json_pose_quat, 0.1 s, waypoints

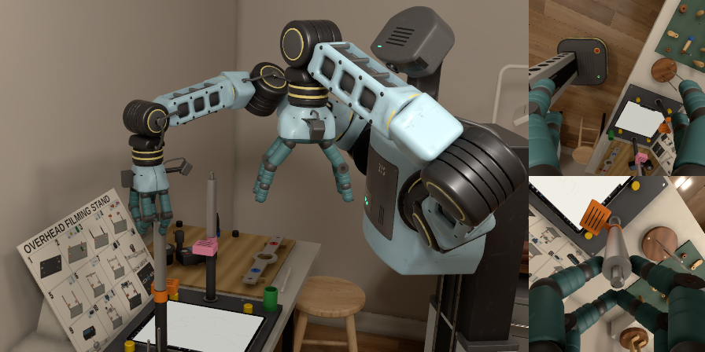R 561 -54 337, -2 1 -100, -42 91 2, 17, tips 18 -17 130, 19 17 131, -19 5 127, -19 -5 127. L 311 236 512, 0 0 -100, 100 0 0, 112, tips 19 66 131, 19 -66 131, -19 -66 131, -19 66 131. Base. Camera 484 1159 820, -12 -95 -29, -99 11 4
{"right": {"position": [0.561, -0.054, 0.337], "rotation": [0.007, 0.218, -0.976, -0.009], "gripper": 0.017, "thumb": [0.018, -0.017, 0.130], "index": [0.019, 0.017, 0.131], "middle": [-0.019, 0.005, 0.127], "ring": [-0.019, -0.005, 0.127]}, "left": {"position": [0.311, 0.236, 0.512], "rotation": [0.001, 0.707, 0.707, -0.002], "gripper": 0.112, "thumb": [0.019, 0.066, 0.131], "index": [0.019, -0.066, 0.131], "middle": [-0.019, -0.066, 0.131], "ring": [-0.019, 0.066, 0.131]}, "base": [0.000, 0.000, 0.000]}

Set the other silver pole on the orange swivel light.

{"right": {"position": [0.562, -0.066, 0.333], "rotation": [0.001, -0.086, -0.996, -0.014], "gripper": 0.003, "thumb": [0.019, 0.011, 0.115], "index": [0.021, -0.026, 0.099], "middle": [-0.019, -0.023, 0.105], "ring": [-0.019, 0.024, 0.105]}, "left": {"position": [0.312, 0.237, 0.512], "rotation": [0.000, 0.710, 0.704, -0.001]}}
